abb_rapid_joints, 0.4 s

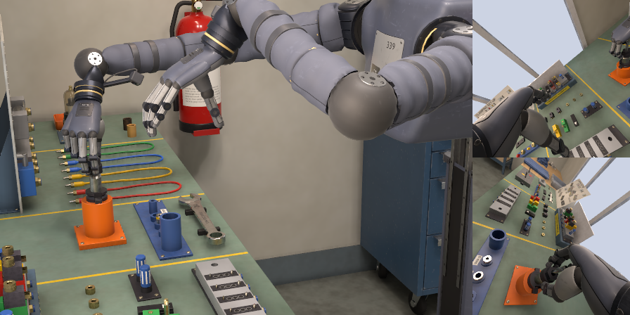R joints 77 31 -75 47 108 -70 -62, 680 -212 165, 0 0 -100, 32 95 0, 28, tips 15 24 124, 24 68 125, 6 67 126, -10 40 66, -21 39 60. L joints 86 37 -67 112 59 -98 66, 542 117 333, 0 0 -100, -100 0 0, 96, tips 15 12 123, 21 -106 124, 4 -106 125, -13 -107 122, -28 -104 102. Torso joints 689. Base. Camera 776 1385 697, -23 -92 -31, -97 25 -2
T_ROB_R: MoveAbsJ [77.5,30.8,-74.9,47.3,108.5,-69.7,-62.4], vmax, fine, tool0;
T_ROB_R: g_MoveTo 28.4;
T_ROB_R: Set_thumb [15.1,24.5,124.3];
T_ROB_R: Set_index [23.7,68.3,125.3];
T_ROB_R: Set_middle [6.0,67.4,125.6];
T_ROB_R: Set_ring [-9.6,40.2,66.2];
T_ROB_R: Set_little [-21.4,39.0,59.6];
T_ROB_L: MoveAbsJ [86.3,36.9,-67.1,112.0,59.1,-97.8,66.5], vmax, fine, tool0;
T_ROB_L: g_MoveTo 96.0;
T_ROB_L: Set_thumb [15.1,12.0,123.1];
T_ROB_L: Set_index [21.1,-105.7,124.2];
T_ROB_L: Set_middle [4.0,-106.2,125.3];
T_ROB_L: Set_ring [-12.5,-106.9,121.5];
T_ROB_L: Set_little [-28.1,-104.4,102.2];
Set_torso [689.5];
Set_base [0.0,0.0,0.0];

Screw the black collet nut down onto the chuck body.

T_ROB_R: MoveAbsJ [78.0,28.0,-74.0,41.6,109.7,-74.6,-70.3], vmax, fine, tool0;
T_ROB_R: g_MoveTo 10.7;
T_ROB_R: Set_thumb [16.5,38.0,120.9];
T_ROB_R: Set_index [22.5,62.3,124.1];
T_ROB_R: Set_middle [6.0,60.6,123.0];
T_ROB_R: Set_ring [-9.6,40.2,63.2];
T_ROB_R: Set_little [-20.4,39.0,56.6];
T_ROB_L: MoveAbsJ [86.2,37.0,-67.1,112.1,59.2,-97.7,66.4], vmax, fine, tool0;
Set_base [-0.1,0.0,0.0];
